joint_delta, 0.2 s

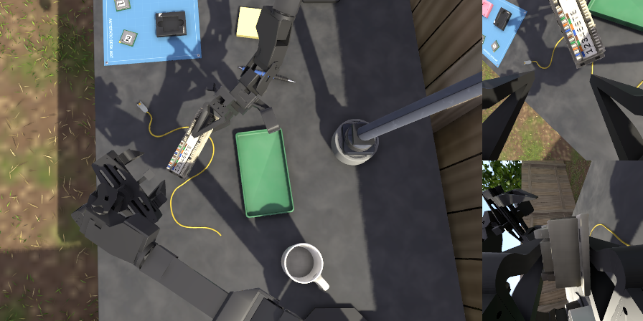R joints 66 20 116 -145 38 62, 348 7 953, 69 69 -21, -11 -19 -98, 26. L joints 33 32 64 35 80 59, 443 88 975, -22 -53 -82, -56 76 -34, 66. Camera 258 243 1836, 0 -20 -98, -100 0 0

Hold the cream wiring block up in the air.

R493444590466531541490 L529511472445470449500
